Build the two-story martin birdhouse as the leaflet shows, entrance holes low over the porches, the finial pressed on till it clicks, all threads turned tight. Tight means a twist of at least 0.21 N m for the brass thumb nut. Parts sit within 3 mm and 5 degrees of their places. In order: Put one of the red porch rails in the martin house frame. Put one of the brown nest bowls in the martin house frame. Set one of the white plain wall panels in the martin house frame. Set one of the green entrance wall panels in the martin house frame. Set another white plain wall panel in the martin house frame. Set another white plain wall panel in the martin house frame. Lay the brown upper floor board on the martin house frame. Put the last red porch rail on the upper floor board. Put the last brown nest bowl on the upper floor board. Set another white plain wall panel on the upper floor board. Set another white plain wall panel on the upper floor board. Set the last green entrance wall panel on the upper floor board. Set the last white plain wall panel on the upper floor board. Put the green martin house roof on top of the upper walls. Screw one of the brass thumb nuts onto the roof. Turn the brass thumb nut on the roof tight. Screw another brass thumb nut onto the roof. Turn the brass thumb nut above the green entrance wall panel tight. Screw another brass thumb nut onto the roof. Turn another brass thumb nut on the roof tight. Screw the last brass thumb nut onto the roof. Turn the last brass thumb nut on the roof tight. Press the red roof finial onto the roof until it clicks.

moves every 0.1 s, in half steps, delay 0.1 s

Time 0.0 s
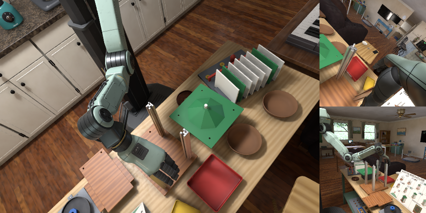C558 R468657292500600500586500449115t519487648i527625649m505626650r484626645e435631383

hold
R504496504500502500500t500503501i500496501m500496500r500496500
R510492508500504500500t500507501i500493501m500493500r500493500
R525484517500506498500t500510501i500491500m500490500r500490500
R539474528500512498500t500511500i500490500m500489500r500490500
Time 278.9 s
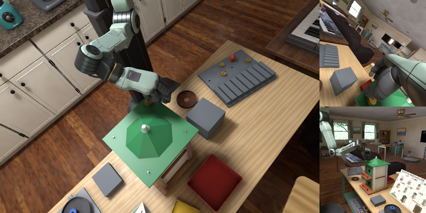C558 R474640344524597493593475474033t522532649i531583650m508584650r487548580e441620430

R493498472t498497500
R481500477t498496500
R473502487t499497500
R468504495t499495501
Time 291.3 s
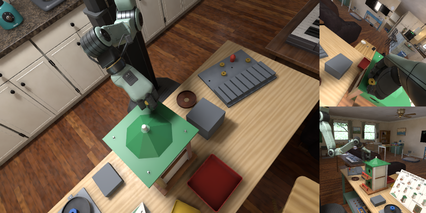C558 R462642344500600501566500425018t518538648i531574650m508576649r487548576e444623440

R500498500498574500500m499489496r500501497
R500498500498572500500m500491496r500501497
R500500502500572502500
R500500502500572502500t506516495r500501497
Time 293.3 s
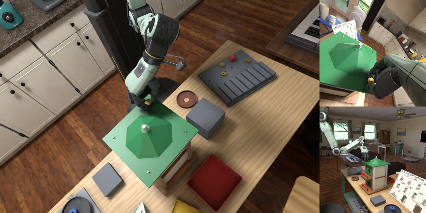C558 R462642344500600500414500449018t521537649i532575651m507573649r487552567e458621436

R500502500500452500500i500501500m500501500
R500500498500430500500t499499500i500501500m500501500
R500500500500422498500t499497500i500504500m500504500
R500502500500422498500t499496499i500505499m500504499
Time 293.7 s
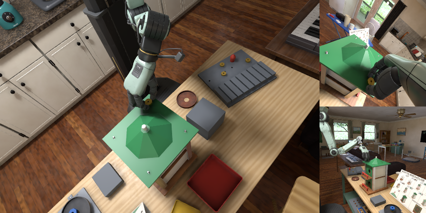C558 R462642344499600501435500424022t520535649i532577651m507575649r487552567e454623443

R500500500498426500500m500504499
R500500500498428500500t500499500i500502500m500502500r500500501
R500500500500432498500i499500500m501501501r500498505
R498500500500450498500m501501501r500499506
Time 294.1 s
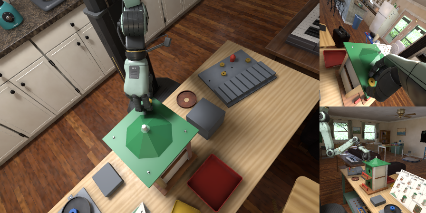C558 R462642344499600500494500400030t519532648i532582650m507579648r487552568e448625449

R498500500500468498500i499499500m501501501r500499506
R500500500500484498500t500499500r500499506
Rr500498505
Rr500498505
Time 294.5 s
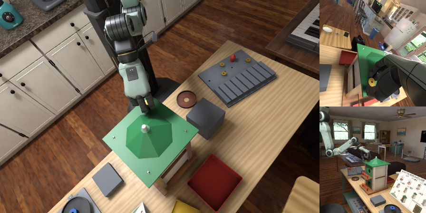C558 R462642344500600500516500401030t519532648i531581650m508580650r487550576e447625449

hold
hold
Rt500501500i500498500m500498500
Rt500505500i500494500m500495500
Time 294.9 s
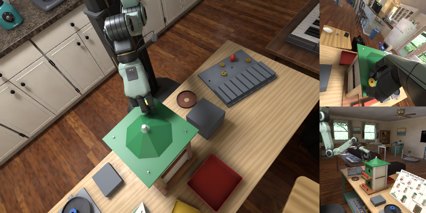C558 R462642344500600500515500401030t519531648i531580650m508580650r487548580e447625449

R500500500500504500500t500508500i500491500m500492500
R498500500500508500500t500510500i500494500m500495500
R498500500500516500500t500499500i499499500m500499500
R500500500500528500500t501512496i498493497m500494497r500500498
